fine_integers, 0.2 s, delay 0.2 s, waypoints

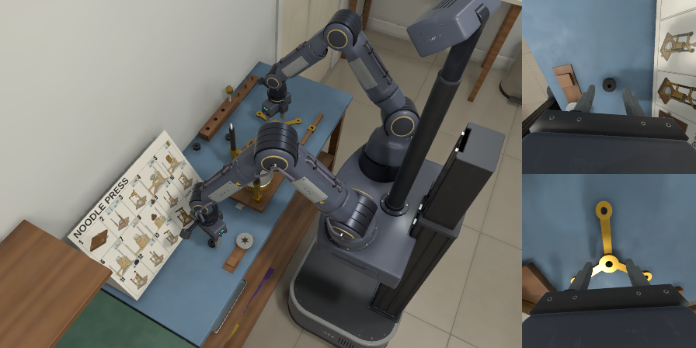R 489 -182 833, 0 0 -100, -27 -96 0, 62. L 430 363 847, 0 0 -100, 97 -26 0, 51. Base. Camera -28 857 2077, 29 -51 -81, -87 -48 -1
48925,-18187,83290,31110,-4201,-61,6205,43041,36282,84703,-24918,-19084,49,5131,0,0,0

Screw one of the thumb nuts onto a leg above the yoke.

48930,-18199,82323,31143,-4057,-36,6204,43055,36272,84700,-24944,-19056,52,5131,-30,-6,-1
